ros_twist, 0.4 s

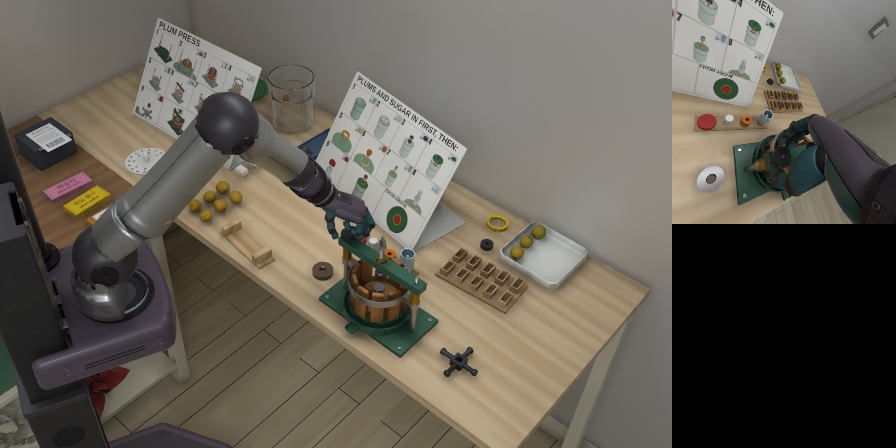R 576 70 189, -1 0 -100, 95 -30 -1, 39, tips 15 20 124, 23 74 125, 6 74 125, -10 40 66, -22 39 59. Base. Camera 7 -1048 1391, 32 66 -68, 90 -43 1

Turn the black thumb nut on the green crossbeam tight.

twist: {linear: {x: -0.001, y: 0.002, z: -0.001}, angular: {x: 0.00, y: 0.00, z: 0.00}}
gripper: {position: 0.034}
thumb: {thumb_x: 0.000, thumb_y: 0.010, thumb_z: 0.000}
index: {index_x: 0.000, index_y: -0.012, index_z: 0.000}
middle: {middle_x: 0.001, middle_y: -0.012, middle_z: 0.000}
ring: {ring_x: 0.000, ring_y: 0.000, ring_z: 0.000}
little: {little_x: 0.000, little_y: 0.000, little_z: 0.000}
cmd_vel: {linear: {x: 0.000, y: 0.000}, angular: {z: 0.000}}
